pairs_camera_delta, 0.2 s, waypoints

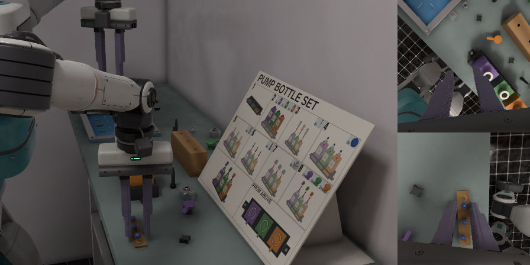R -116 180 935, -2 94 33, -99 3 -14, 23. L -223 -148 1255, -2 94 33, 97 10 -23, 35. Base. Camera 509, 2 -94 -33

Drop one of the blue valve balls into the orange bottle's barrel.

R: position x=+0 y=+6 z=+2 rotation rx=+0.1 ry=-0.5 rz=-0.4 | L: position x=+0 y=+0 z=-1 rotation rx=+0.2 ry=+0.1 rz=+0.1 | base forward=-1 left=+0 turn_left=+0.0
